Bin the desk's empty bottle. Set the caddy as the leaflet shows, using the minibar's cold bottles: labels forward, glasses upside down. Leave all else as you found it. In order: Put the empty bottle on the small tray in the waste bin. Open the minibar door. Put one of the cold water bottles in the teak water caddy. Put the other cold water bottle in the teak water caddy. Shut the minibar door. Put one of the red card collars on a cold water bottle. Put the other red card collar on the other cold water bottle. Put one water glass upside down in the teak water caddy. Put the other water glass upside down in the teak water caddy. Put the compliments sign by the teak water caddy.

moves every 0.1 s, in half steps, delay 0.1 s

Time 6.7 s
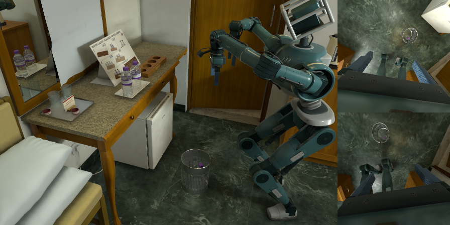C532 R601658656500600499499501600110e643616718 L560647567500600500499500600110e600604505

hold
B500499502
B499496509
B498492519
B497488529
B496484538
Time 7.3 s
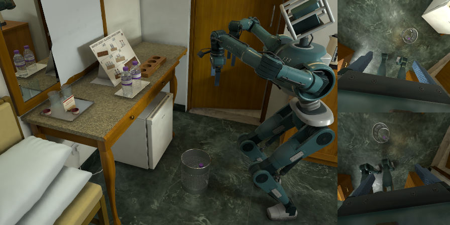C532 R599658656501600500497500600110e640616718 L561647566500600500496500600110e602604505

B496481546
B495477553
B494474561
B494471568
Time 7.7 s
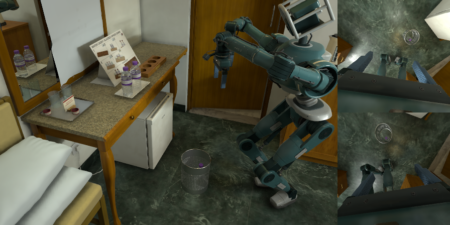C532 R593658653501600500484500599110e625616720 L566647559500600500484500599110e615604503

B494469574
B494467577
B494466581
B493465583
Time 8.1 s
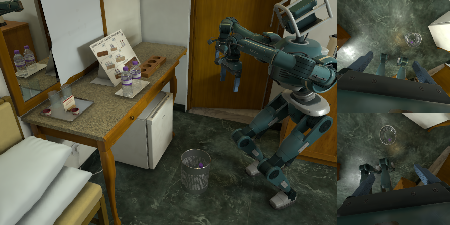C532 R584658646501600500464500593110e601616719 L577647549500600500463500593110e637604505

B493464585
B493464584
B494465583
B494466582
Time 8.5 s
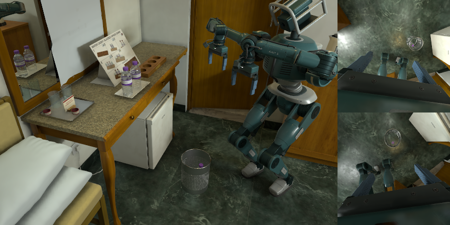C532 R575658637501600500442500582110e574616711 L592647540500600500442500581110e660604512

B494467579
B494468575
B494470570
B494473564
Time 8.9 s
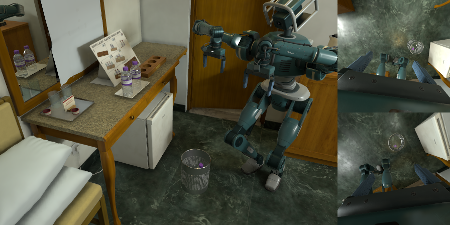C532 R568658626501600500425500566110e550616697 L607647536500600500425500566110e680604524

B495476556
B495480549
B496483540
B497487531
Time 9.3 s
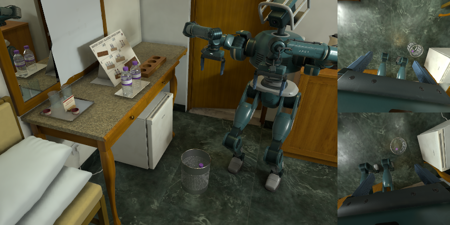C532 R565658617501600500415501553110e536616685 L619647535500600500415500552110e693604535

B498491522
B499495513
hold
hold
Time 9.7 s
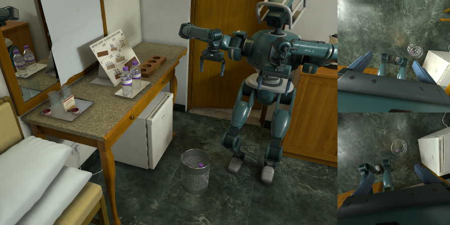C532 R565658613501600500412501547110e530616678 L624647535500600500411500546110e698604541

hold
hold
R488500503498504501460
R470502505495508503460
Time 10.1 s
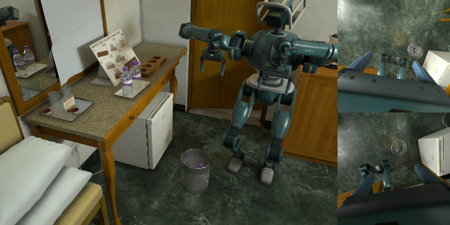C532 R565658613501600500412500547110e530616679 L624647535500600500411500546110e697604541

R441502512490516507460
R415502517487522509460
R392502525484528513466
R381502529483532514500
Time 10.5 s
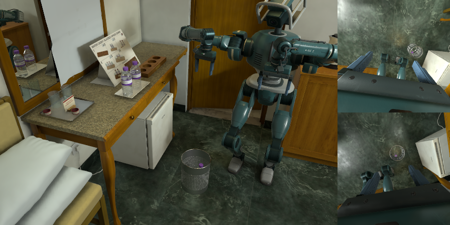C532 R551659615496600492418501557075e531622687 L624647535500600500411500546110e697604541

R376500537483536514500
R377498542484536513500
R377496546486536511500
R379494549489536512500
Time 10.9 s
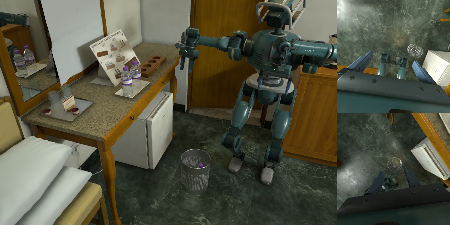C532 R525658622484597483435503576055e535633700 L624647535500600500411500546110e697604541

R383490552490536511500e514526522
R383486554494534509500e508520509
R384484556494532506500
R387482557497532507500
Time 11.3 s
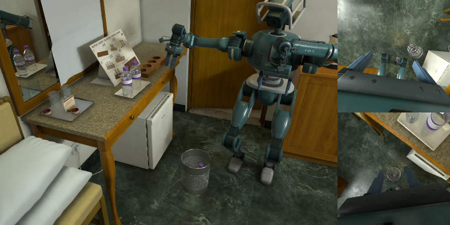C532 R501656633474595482455505589055e538639705 L624647535500600500411500546110e697604541

R389482560499532506500
R389478557500528504500
R388476558502526503500
R389474557505526504500
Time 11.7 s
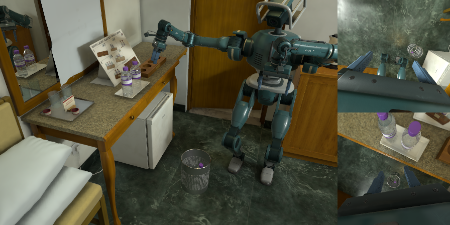C532 R477652645468594487475505597055e537637704 L624647535500600500411500546110e697603541

R399474551507524503500
R415476541506518501500
R437482529504512502500
R461488518504508502500
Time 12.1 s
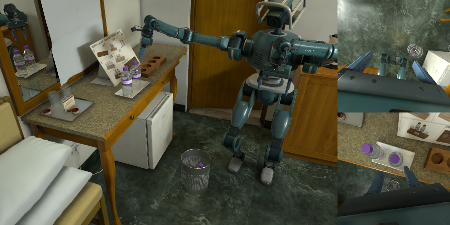C532 R457648655467594496490501600055e533629695 L624647535500600500411500546110e697603541

R483494506
R493496500
hold
hold
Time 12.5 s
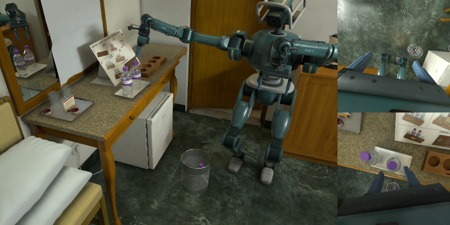C532 R454646657466594498493500600055e532626692 L624647535500600500411500546110e697603541

hold
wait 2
R496512498
R492524495
R487538494
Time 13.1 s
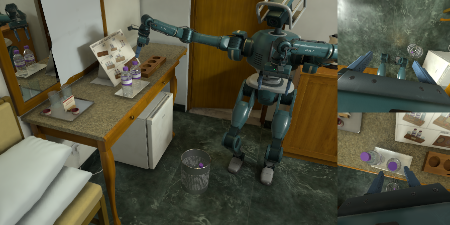C532 R453648657466594498493500600055e532626692 L624647535500600500411500546110e697603541

R484544494
R482546495
R483544496
R487536499
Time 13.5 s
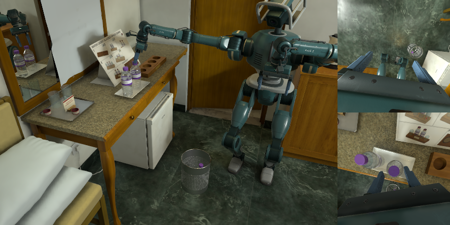C532 R450657655466594498493500600055e532628691 L624647535500600500411500546110e697603541

R490528499
R494514502
hold
R500500500
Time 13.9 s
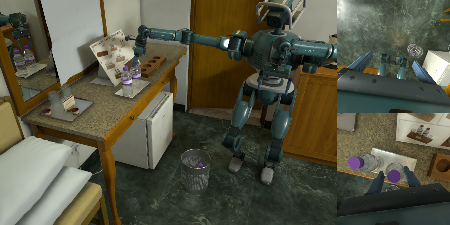C532 R448662655466594498493500600055e531628691 L624647535500600500411500546110e697603541

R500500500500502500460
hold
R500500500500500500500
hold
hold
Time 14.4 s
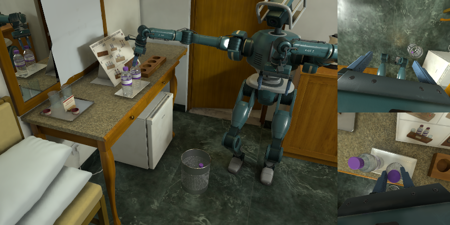C532 R448662655466594498493500600032e531628691 L624647535500600500411500546110e697603541

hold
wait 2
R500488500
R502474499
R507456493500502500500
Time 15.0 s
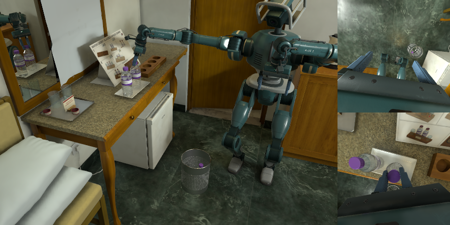C532 R448660655466594498493500600030e531628691 L624647535500600500411500546110e697603541

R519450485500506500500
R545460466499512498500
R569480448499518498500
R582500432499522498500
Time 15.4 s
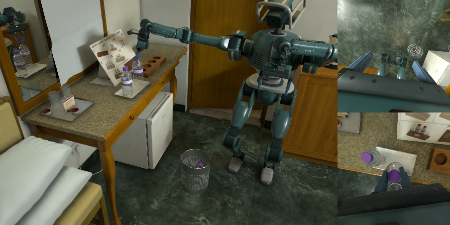C532 R455652650466594499499500600030e531627690 L624647535500600500411500546110e697603541

R585514421501526497500
R581526415501526497500
R576534411500524500500
R569546412500524500500
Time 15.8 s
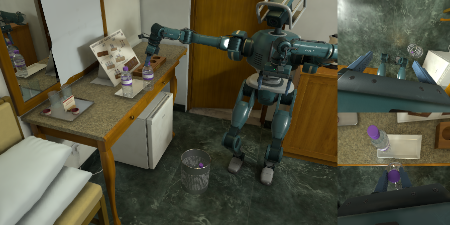C532 R472655635467594505517500599030e531628690 L624647535500600500411500546110e697603541

R565556413500526500500e490486459
R560568416500528500500
R555570424498528501500
R551572439498528501500
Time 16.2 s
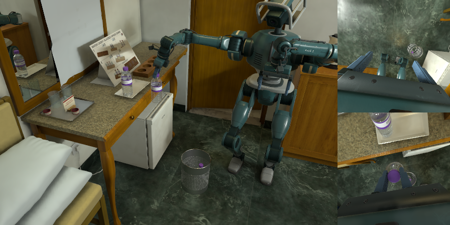C532 R486667617468594512535500594030e529626682 L624647535500600500411500546110e697603541

R543566453500526500500
R533550469500520500500
R520532483500512500500
R509514492
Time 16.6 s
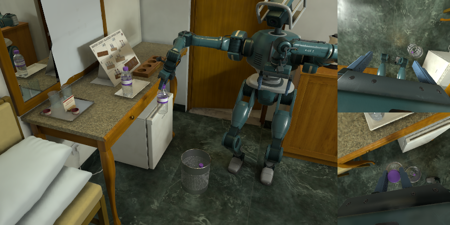C532 R494680609470594517550500586030e528626672 L624647535500600500411500546110e697603541

hold
hold
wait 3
R500506500e500504500 L500506500e500506500
R500516500e500514500 L500518500e500518500
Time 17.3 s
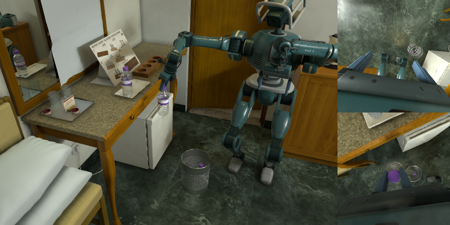C532 R495681608471594518551500586030e527627671 L624647535500600500411500546110e697603541

R500530500e500528500 L500530500e500530500
R500540500e500538500 L500540500e500540500
R500550500e500544500 L500550500e502546499
R500554500e500548500 L500554500e501550497
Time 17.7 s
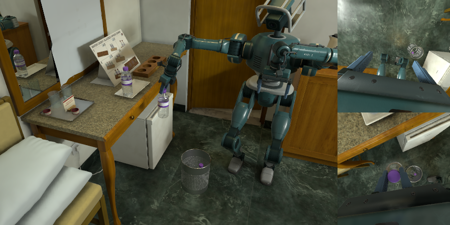C532 R495686608471594517551500586030e528632671 L624653535500600500411500546110e698609541

R500548500e500544500 L500548500e502544499
R500544500e500542500 L500544500e500542500
R500542500e500542500 L500542500e500542500
R500540500e500542500 L500540500e500542500
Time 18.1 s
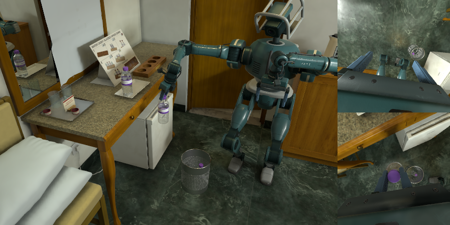C532 R495697608471594518551500586030e527641671 L624663535500600500411500546110e698619540

R500540500e500542500 L500540500e500542500
R500542500e500542500 L500542500e500542500
R500540500e500542500 L500540500e500540500
R500540500e500540500 L500540500e500540500
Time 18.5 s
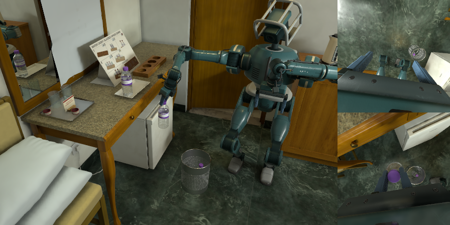C532 R495706608471594517551500586030e527650671 L624672535500600500411500546110e698627540

R500540500e500540500 L500540500e500540500
R500540500e500540500 L500540500e500540500
R500540500e500540500 L500540500e500540500
R500538500e500540500 L501540502e500540500
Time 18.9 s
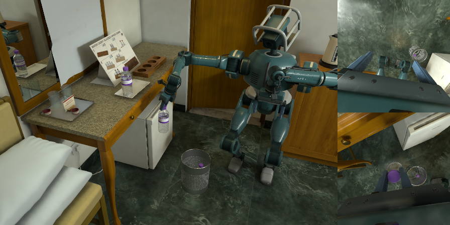C532 R495714608471594518551500586030e527658671 L624680535500600500411500546110e698636540

R500538500e500540500 L500540500e500540500
R500536500e500540500 L500536500e500538500
R500530500e500536500 L500530500e499534503
R500518500e500526500 L500518500e498526504
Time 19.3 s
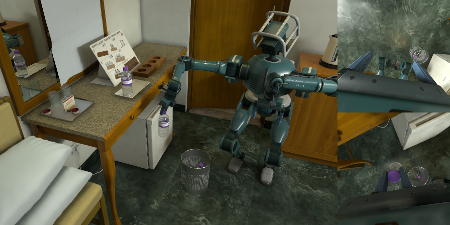C532 R495722608471594518551500586030e527667671 L624689535500600500411500546110e698644540

hold
hold
hold
hold
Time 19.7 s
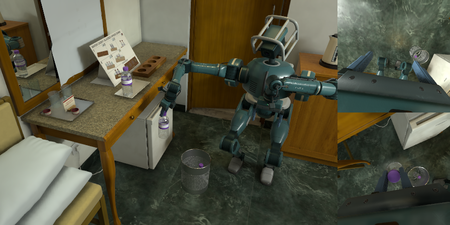C532 R495724608471594517551500586030e528670671 L624691535500600500411500546110e697647541

L500502500
hold
R503504501
R509512503500496500500
R520526506500488500500
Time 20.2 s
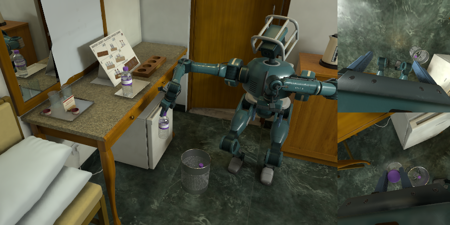C532 R495725608471594517551500586030e528670671 L624691535500600500411500546110e697647541

R534546509500478500500
R550564511500468500500
R562578515500462500500
R570586517500458500500
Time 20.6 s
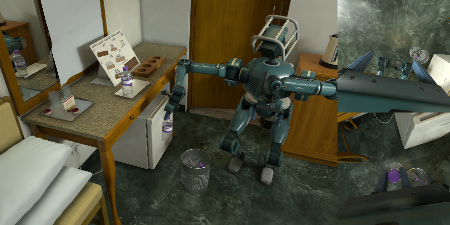C532 R502733610468594513538500592030e528673677 L624691535500600500411500546110e697647541

R573590517499456498500
R573588517499456498500
R573590517502456499500
R575590516502454499500
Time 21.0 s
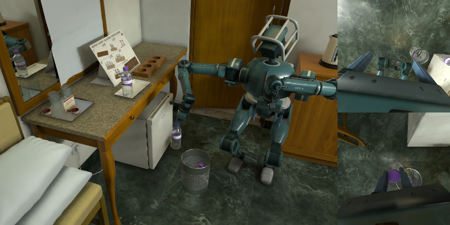C532 R517751613466594502508501600030e529678684 L624691535500600500411500546110e697647541

R575590516500454500500
R572584515500458500500e498516489
R566576514500462500500
R554562513500468500500
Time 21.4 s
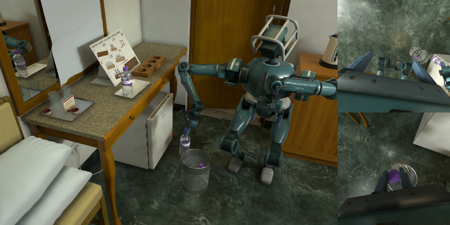C532 R532770617467594492476500597030e529682684 L624691535500600500411500546110e697647541

R537544509499478498500
R521524503499488498500
R508510502
hold
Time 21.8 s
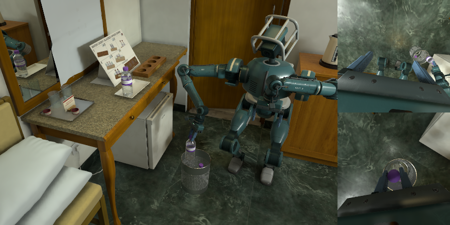C532 R541779619469594486460501592030e529684681 L624691535500600500411500546110e697647541

hold
hold
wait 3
R500512504501502502500
R502528506501504502500
